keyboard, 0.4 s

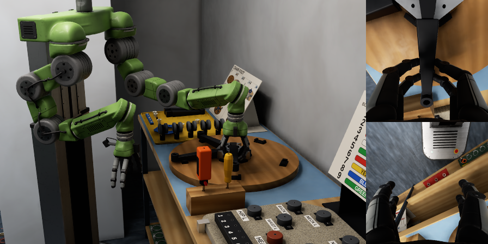R -214 724 1535, 0 100 0, 32 0 95, 126, tips 18 -74 147, 18 74 147, -18 74 147, -18 -74 147. L 189 679 1616, 0 100 6, 100 0 -10, 24, tips 19 20 146, 18 -20 146, -18 -18 145, -18 19 145. Base. Camera 782, 0 32 95, 100 1 0

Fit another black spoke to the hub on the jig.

L> d1 f7 x15 index 0 0 -1
